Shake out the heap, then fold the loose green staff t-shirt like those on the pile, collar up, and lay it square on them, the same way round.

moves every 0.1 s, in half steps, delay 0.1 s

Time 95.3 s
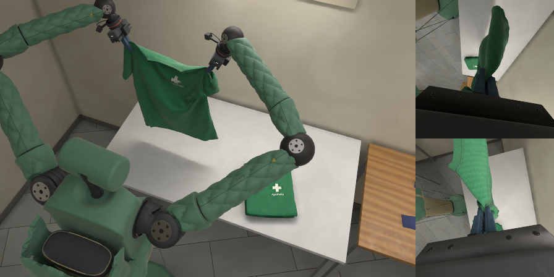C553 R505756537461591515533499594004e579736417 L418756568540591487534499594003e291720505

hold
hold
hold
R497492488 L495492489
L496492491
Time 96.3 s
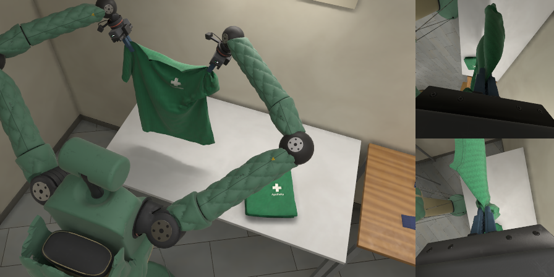C553 R506758539460591514534500594004e579736418 L419758571540591486534500594003e292721506

hold
hold
hold
hold
hold
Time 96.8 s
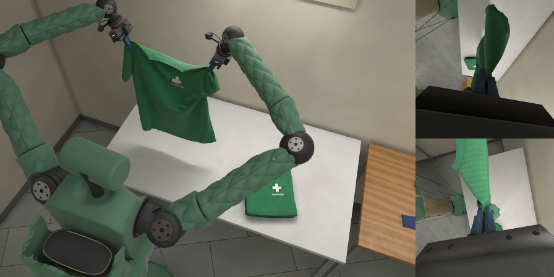C553 R506757539460591515534499594004e579736418 L418757570540591486534500594003e292720505

hold
hold
hold
hold
hold
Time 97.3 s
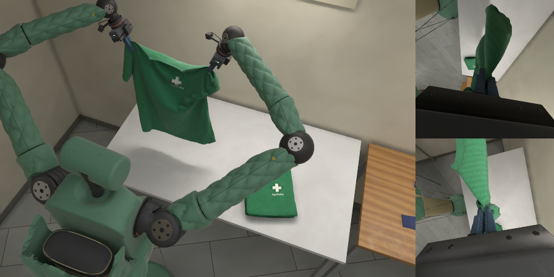C553 R506758539460591514534500594004e579736418 L419758571540591486534500594003e292720506

hold
hold
hold
hold
hold
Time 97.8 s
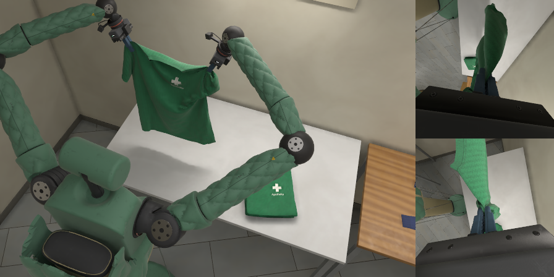C553 R506757539460591515534500594004e579736418 L419758570540591486534500594003e292720506

hold
hold
hold
hold
hold
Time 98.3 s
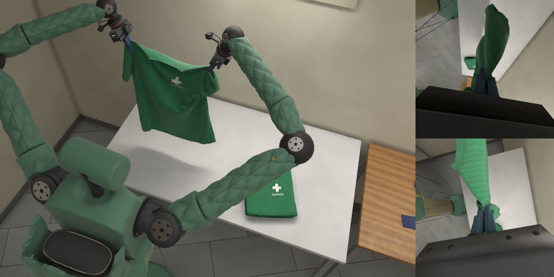C553 R506757539460591515534500594004e579736418 L419758570540591486534500594003e292720506

hold
hold
hold
hold
hold
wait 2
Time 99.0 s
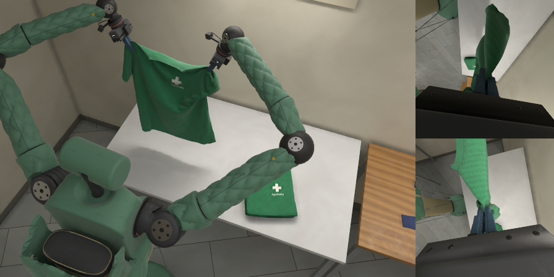C553 R506758539460591514534500594004e579736418 L419758571540591486534500594003e292720506

hold
hold
R499514489503502505500 L516486491498500496500
R498532481503502512500 L536474483497500493500
R501550469506504517500 L556464474498500490500e543492517
R503564463507506521500e533540461 L569454468497500488500e548488518
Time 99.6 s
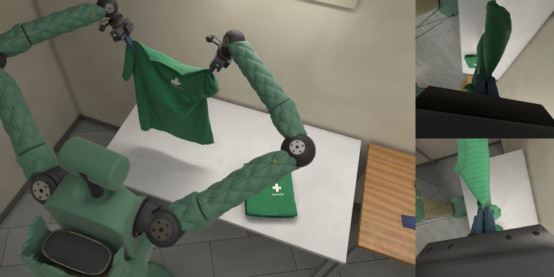C553 R505761538457589516535500594004e581739415 L422756569542589485534500594003e293720507

R504568461508506523500e532540454 L574450466496500486500e551490520
R499564461510504522500e530538455 L573450466495500485500e550492523
R498570461508504523500e528540456 L572452469493500485500e553494524
R496564467507504521500e527546463 L564456472493500485500e552496522
R496552473505504515500 L550466479496500486500
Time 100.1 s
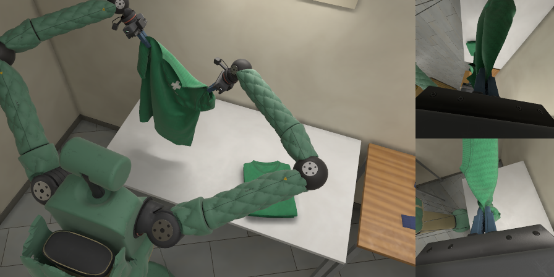C553 R506782527440575526540500592004e592753396 L444742560553582481534500594003e305715509

R496534482504504509500e512528488 L531474486498500490500
R493514490503502505500e503508501 L512486492
Re498500510
hold
hold
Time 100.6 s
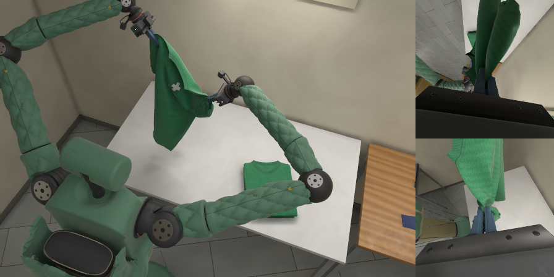C553 R506789524435570529542501591004e594756392 L451738558558579479533500594003e307715509

hold
hold
L497496497
hold
hold
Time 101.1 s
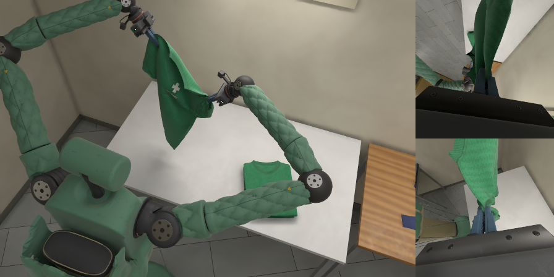C553 R506789524435570529542501591004e594756392 L451738558558579479533500594003e308715509

L492496497
hold
hold
hold
R499498498500500500540
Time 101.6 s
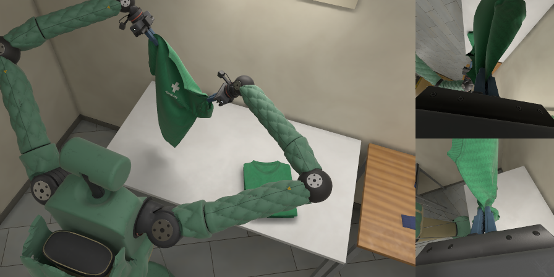C553 R506789524435570529542501591004e594756392 L450738558558579479533500594003e307715509

R497498499500500500540
R497496497500500500540
R495496498500500500539
hold
hold
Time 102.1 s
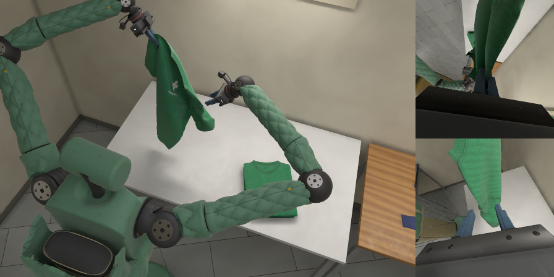C553 R506789524435570529542501591052e594756392 L450738558558579479533500594003e307715509

hold
hold
R503492492
R514484483501500497500
R529476471502502499500
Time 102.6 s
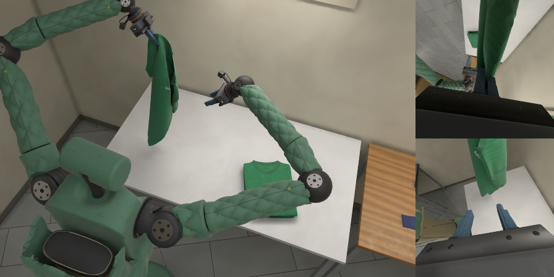C553 R506788524435570529542501591052e594756392 L450738558558579479533500594003e307715509

R542474458503504503500
R555474448503504507500
R560474444504506509500
R559478446503506507500
R557484447503506507500
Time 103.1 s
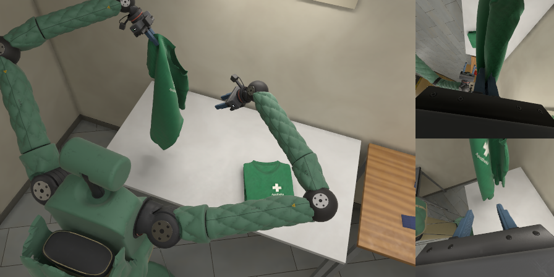C553 R521782511433566535546500589052e598765371 L450738558558579479533500594003e307715509

R554488449503506507500
R553492447504506509500
R547496445506508508500
R547502443507510510500
R544510442508510512500
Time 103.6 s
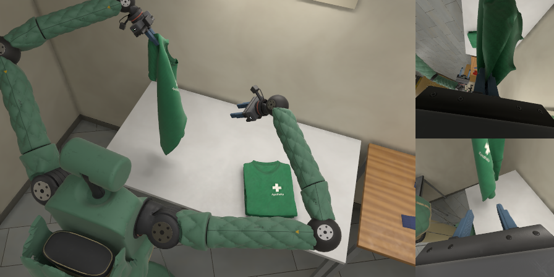C553 R535780498431560541551500586052e600777355 L450738558558579479533500594003e307715509

R544518442510512513500
R543524440510512513500
R541530441508512512500
R534530449507510510500
R524526460506506508500
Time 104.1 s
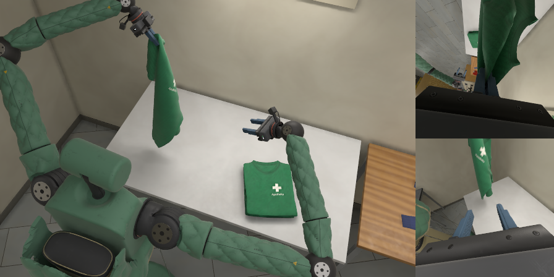C553 R549787483430547554561499580052e597798332 L450738558558579479533500594003e307715509

R512516474503504505500
R503506488
hold
hold
hold
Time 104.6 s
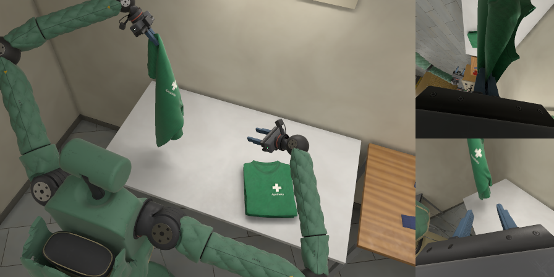C553 R553791477430543558564500577052e594806325 L450738558558579479533500594003e307715510

R497496497
hold
R494494496
R492494497
hold
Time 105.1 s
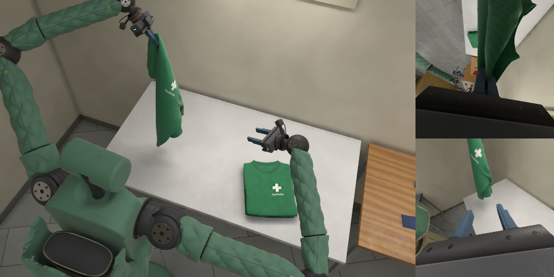C553 R553791477430543557564500577052e594806324 L450738558558579479533500594003e307715510

hold
hold
hold
hold
hold
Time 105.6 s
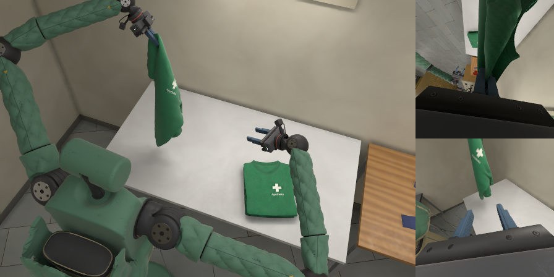C553 R552791477430543557564500577052e594806325 L450738558558579479533500594003e307715510

hold
hold
R496498500502500499500
hold
R497500499501500497500
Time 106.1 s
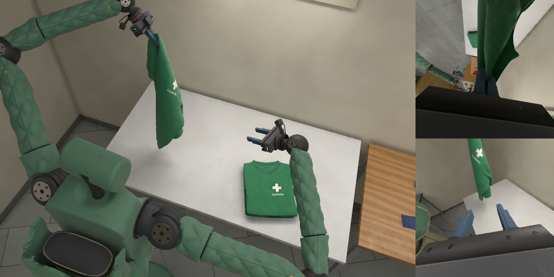C553 R552791477430542558564499577052e594806324 L450738558558579479533500594003e307715510

R498502501503502497500
R499502503503502497500
R502504504503502497500
R503504505505502496500
R501506506504502494500
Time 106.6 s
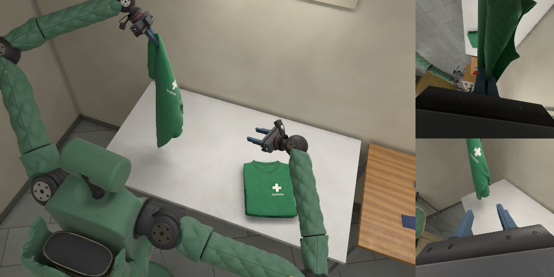C553 R553792478432543559564496576052e594807324 L450738558558579479533500594003e307715510

R501508506504502494500e504498514
R502508508506502493500e505502515
R503508507507502490500
R504510509507502490500
R502510510507502490500
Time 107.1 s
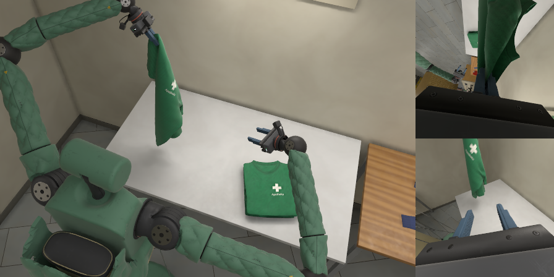C553 R555796480436545562565489575052e594809325 L450738558558579479533500594003e307715510

R503512512507502490500e504500509
R503512512508502490500e504504514
R506512513510504489500e503500512
R506516513509504487500e504498514
R505514515509502487500e506496513
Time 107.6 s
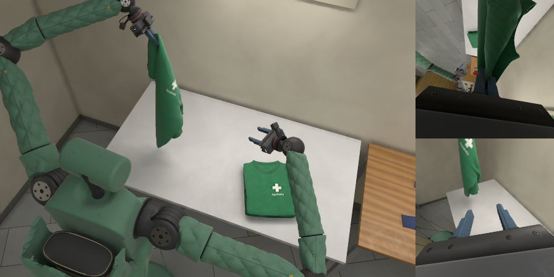C553 R557800484442545567565477572052e594811326 L450738558558579479533500594003e307715510

R505512515509502487500e505494511
R505512515510502484500e505494515
R503512516510502484500e506496513
R503514516510502484500e506496513
R503512516512502483500e505494515
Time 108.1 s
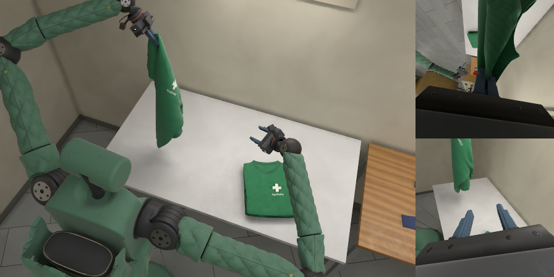C553 R559805489450546573562460568052e594814328 L450738558558579479533500594003e307715510

R501514517514500483500e504496514
R501514517514500483500e505490515
R502512519511500482500e508488516
R500512520513500481500e507496519
R499508518515500480500e505492515
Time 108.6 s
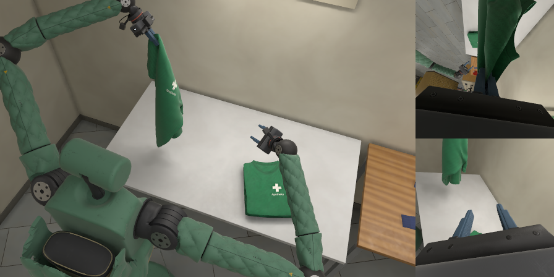C553 R561809495457545578555444562052e594816330 L450738558558579479533500594003e307715510

R498510519515500480500e506488513
R496508520513500481500e508488516
R496508520514498478500e507488521
R493506519516498477500e507490519
R491506518514498478500e508488516
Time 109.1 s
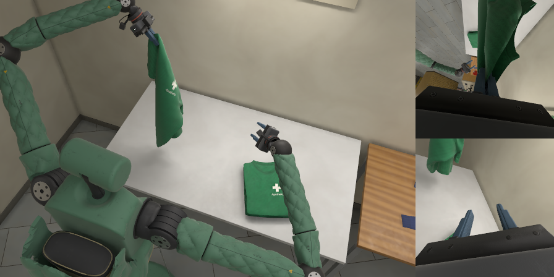C553 R561812501465542584541427554052e595820333 L450738558558579479533500594003e307715510

R491504518516496477500e508488516
R489502518516496477500e507490521
R486502517515496475500e507494521
R485500516517496475500e506498522
R483500516517496475500e506506522
